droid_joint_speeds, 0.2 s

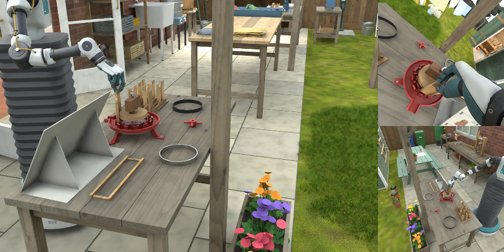R joints 5 45 97 30 -64 25, 474 -495 978, 3 -1 -100, 95 -30 3, 2, tips 15 39 125, 23 57 126, 6 56 125, -10 42 57, -22 41 52. Torso joints 461. Base. Camera 705 -2153 1509, 5 92 -40, 100 -6 -1

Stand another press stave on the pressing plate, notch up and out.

[0.00, 0.00, 0.00, 0.00, 0.00, 0.00, 1.00, 0.000, 0.000, 0.000, 0.000, 0.000, 0.000, 0.000, 0.000, 0.000, 0.000, 0.000, 0.000, 0.000, 0.000, 0.000, 0.000, 0.000, 0.000, 0.00]
